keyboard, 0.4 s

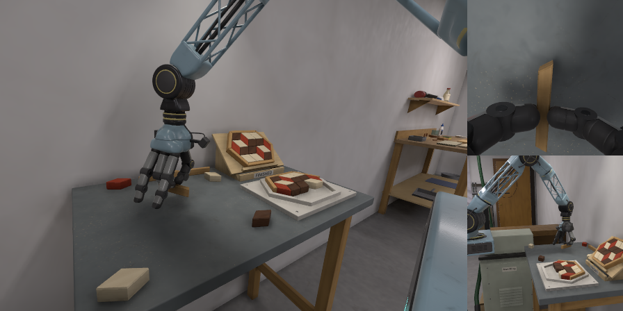R -153 241 571, -1 100 1, -39 0 -92, 6, tips 0 -17 158, 30 102 174, 0 12 160, -30 99 175. Base. Camera 295, 2 24 97, 100 -7 0

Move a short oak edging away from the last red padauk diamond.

> d1 f4 x6
